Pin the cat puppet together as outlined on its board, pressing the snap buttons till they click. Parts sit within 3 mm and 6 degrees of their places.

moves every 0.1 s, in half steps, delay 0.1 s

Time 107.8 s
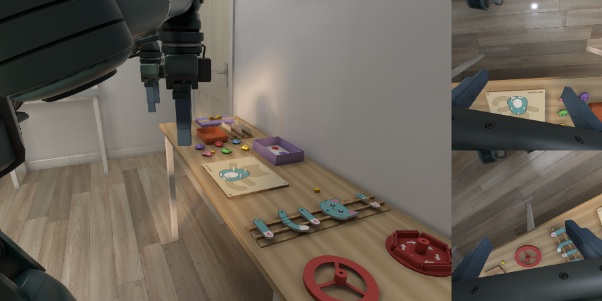C522 R482542372500600501489499599110e473499298 L445554472501600500488500599110e370504480

hold
B501501501
B503504504
B506508508
B509512513
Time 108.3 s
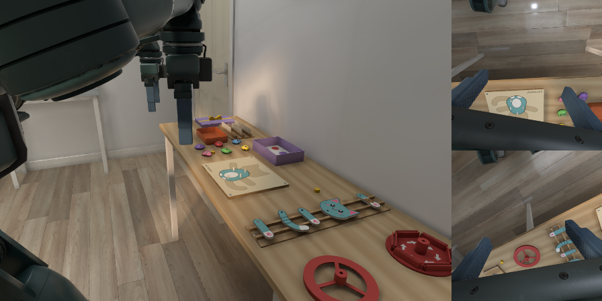C522 R483541374500600501488499599110e473499299 L445553474501600500488500599110e370504481

B512516517
B515520521
B518523524
B520526527
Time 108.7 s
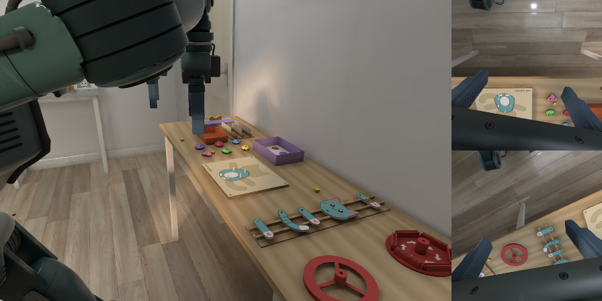C522 R486542388500600501483499598110e480499311 L443554485501600500482500598110e368504488

B522529530
B524531533
B525533535
B526535537
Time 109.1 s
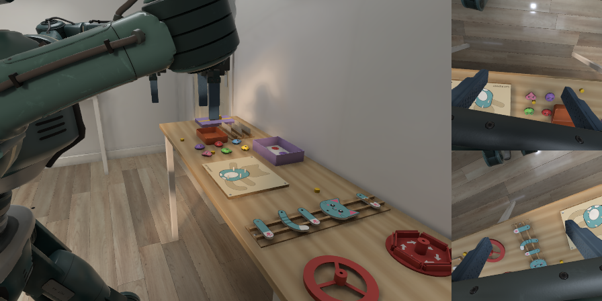C522 R490542412500600501473499596110e491499334 L438554505501600500473500596110e363504500

B527537538
B528538539
B529539540
B529539540
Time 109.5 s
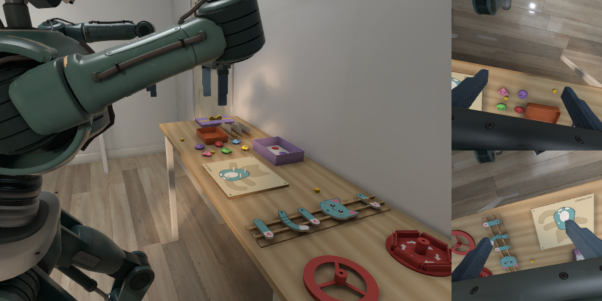C522 R492542443500600501462499592110e502499365 L428554529501600500461500592110e355504514

B528538540
B528537539
B527537538
B526535536
